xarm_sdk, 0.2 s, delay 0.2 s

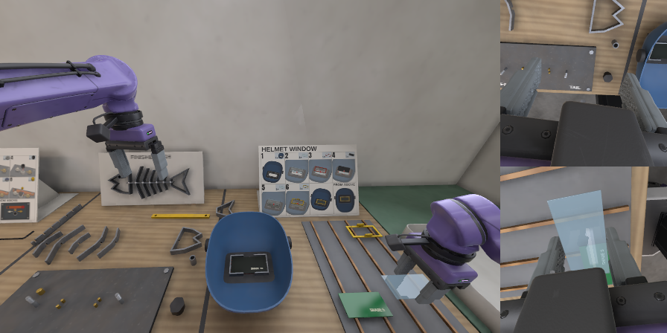R 397 -350 82, 1 -1 -100, -99 -14 -1, 50. L 485 324 294, 0 0 -100, 0 -100 0, 94. Base. Camera 141 9 512, 88 9 -47, 11 -99 0
right.set_servo_cartesian([397.5, -349.8, 81.5, -179.6, -0.5, -82.1])
right.set_gripper_position(455)
left.set_servo_cartesian([484.5, 323.8, 294.2, -179.9, -0.1, 0.0])
left.set_gripper_position(850)
base.move(0.0, 0.0, 0.0)

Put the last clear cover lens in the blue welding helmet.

right.set_servo_cartesian([411.0, -242.7, 121.9, -178.5, -1.1, -82.2])
right.set_gripper_position(401)
left.set_servo_cartesian([484.8, 324.2, 294.0, -180.0, -0.1, 0.0])
base.move(0.2, 0.0, 0.0)
